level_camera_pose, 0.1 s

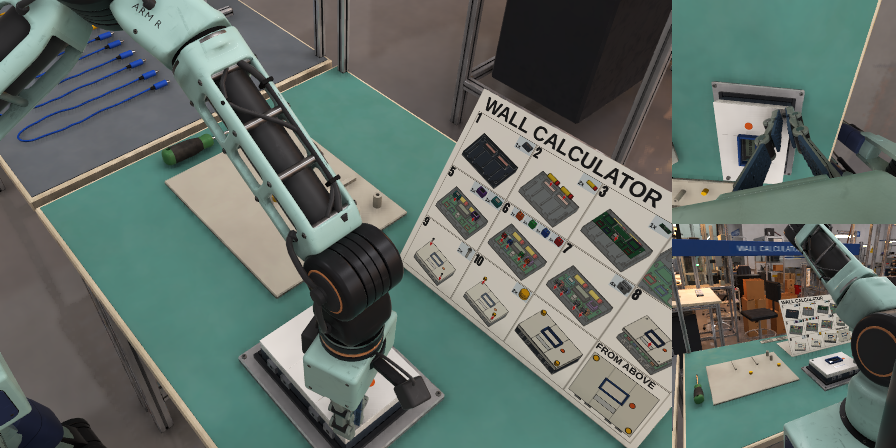R 14 717 354, 0 100 0, -49 0 -87, 10. Base. Camera 790, 0 73 68, 100 0 0
R503679338500600500451500413010 B500500500

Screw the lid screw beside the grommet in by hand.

R503679339500600500452500412022
